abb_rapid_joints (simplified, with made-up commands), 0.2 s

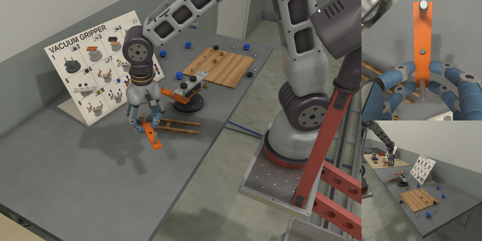R joints -30 15 114 0 51 -24, 694 236 140, 0 1 -100, 59 81 0, 19, tips 19 -16 146, 18 19 146, -18 18 147, -18 -17 146. Torso joints 379. Base. Camera 270 809 750, 36 -67 -65, -88 -47 0
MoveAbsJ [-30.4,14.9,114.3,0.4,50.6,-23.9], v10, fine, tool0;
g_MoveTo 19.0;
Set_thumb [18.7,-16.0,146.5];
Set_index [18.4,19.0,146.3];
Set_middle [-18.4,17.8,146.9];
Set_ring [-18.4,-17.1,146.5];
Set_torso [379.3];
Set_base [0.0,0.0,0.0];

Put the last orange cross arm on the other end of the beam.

MoveAbsJ [-23.1,11.4,116.6,-0.2,52.1,-35.8], v400, fine, tool0;
g_MoveTo 4.4;
Set_thumb [18.6,-6.0,142.5];
Set_index [18.4,6.1,141.5];
Set_middle [-18.4,3.0,140.8];
Set_ring [-18.4,-2.8,141.6];
Set_base [0.0,-0.2,0.0];
